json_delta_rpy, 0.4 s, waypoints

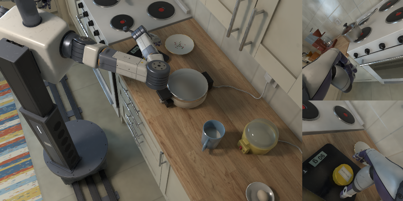R 436 -363 91, 0 0 -100, 99 -11 0, 96, tips 15 -12 123, 22 105 125, 4 105 126, -13 105 122, -27 103 103. L 468 333 108, 25 -7 -97, -93 25 -26, 0, tips 21 -44 80, 17 -48 125, 6 -43 74, -10 -40 66, -22 -38 60. Base. Camera -638 -867 1291, 52 24 -82, 43 -90 1

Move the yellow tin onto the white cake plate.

{"right": {"position": {"x": 0.4, "y": -1.0, "z": -48.6}, "thumb": {"thumb_x": 0.1, "thumb_y": -0.1, "thumb_z": 0.5}, "index": {"index_x": 0.0, "index_y": 0.3, "index_z": 0.1}, "middle": {"middle_x": 0.1, "middle_y": 0.2, "middle_z": 0.0}, "ring": {"ring_x": 0.1, "ring_y": 0.2, "ring_z": 0.0}, "little": {"little_x": -0.2, "little_y": 1.1, "little_z": -0.7}}, "left": {"position": {"x": -0.1, "y": 0.0, "z": 0.0}, "thumb": {"thumb_x": 0.0, "thumb_y": -0.1, "thumb_z": 0.0}, "index": {"index_x": -0.2, "index_y": 0.0, "index_z": 0.3}, "middle": {"middle_x": 0.0, "middle_y": 0.1, "middle_z": 0.4}, "ring": {"ring_x": 0.2, "ring_y": 0.2, "ring_z": 0.7}, "little": {"little_x": 0.0, "little_y": 0.0, "little_z": -0.1}}, "base": {"forward": -0.1, "left": -0.1, "turn_left": 0.0}}
